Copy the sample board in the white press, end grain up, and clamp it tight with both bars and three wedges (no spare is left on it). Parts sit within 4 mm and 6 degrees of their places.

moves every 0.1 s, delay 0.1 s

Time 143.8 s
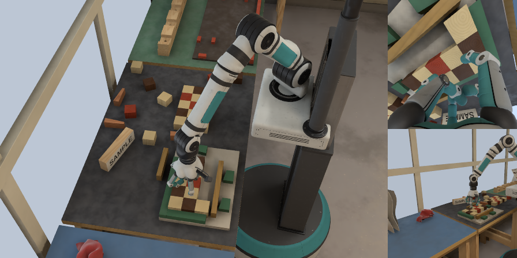C549 R494840485500600498401500512039t500528600i538487647m516522609r484522609l461487647e550703530

R467501554501497500500
R467501554501497501500
R467501554501497501500
R467501554
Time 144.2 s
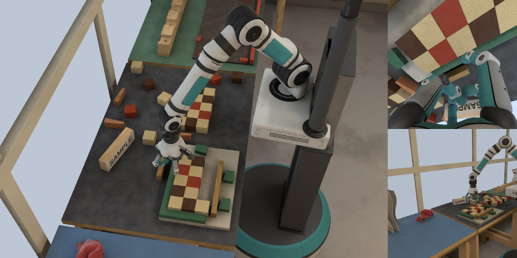C549 R481841506500600498400501508039t500528600i538487647m516522609r484522609l461487647e543704541

R466501554500498500500
R466501554501497500500
R467500554501497501500
R467500554501497501500
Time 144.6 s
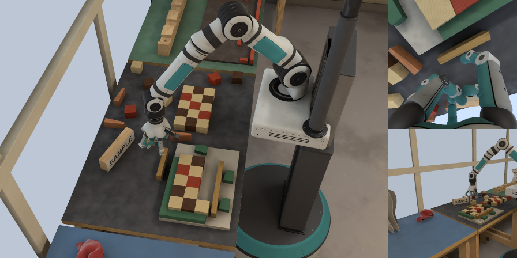C549 R464842533501600498400501504039t500528600i538487647m516522609r484522609l461487647e535708551

R467501554501497501500
R467501554501497501500
R467501554501497500500
R466500554501497500500
